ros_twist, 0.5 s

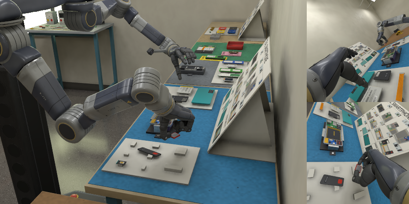R 548 -142 61, -6 7 -100, 52 85 3, 11, tips 18 28 107, 18 64 108, 7 44 65, -9 41 59, -21 39 54. L 476 303 117, 43 -64 -64, -36 53 -77, 96, tips 15 12 123, 21 -106 124, 4 -106 125, -13 -107 122, -28 -104 102. Base. Camera 749 -922 528, -29 87 -40, 95 30 -4

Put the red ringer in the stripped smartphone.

right_twist: {linear: {x: -0.093, y: 0.203, z: -0.003}, angular: {x: 0.13, y: 0.13, z: 0.91}}
right_gripper: {position: 0.000}
right_thumb: {thumb_x: 0.000, thumb_y: 0.000, thumb_z: 0.000}
right_index: {index_x: 0.000, index_y: 0.000, index_z: 0.000}
right_middle: {middle_x: 0.000, middle_y: 0.000, middle_z: 0.000}
right_ring: {ring_x: 0.000, ring_y: 0.000, ring_z: 0.000}
right_little: {little_x: 0.000, little_y: 0.000, little_z: 0.000}
left_twist: {linear: {x: 0.000, y: 0.001, z: 0.000}, angular: {x: 0.00, y: 0.00, z: 0.00}}
left_gripper: {position: 0.096}
left_thumb: {thumb_x: 0.000, thumb_y: 0.000, thumb_z: 0.000}
left_index: {index_x: 0.000, index_y: 0.000, index_z: 0.000}
left_middle: {middle_x: 0.000, middle_y: 0.000, middle_z: 0.000}
left_ring: {ring_x: 0.000, ring_y: 0.000, ring_z: 0.000}
left_little: {little_x: 0.000, little_y: 0.000, little_z: 0.000}
cmd_vel: {linear: {x: 0.000, y: 0.000}, angular: {z: 0.000}}
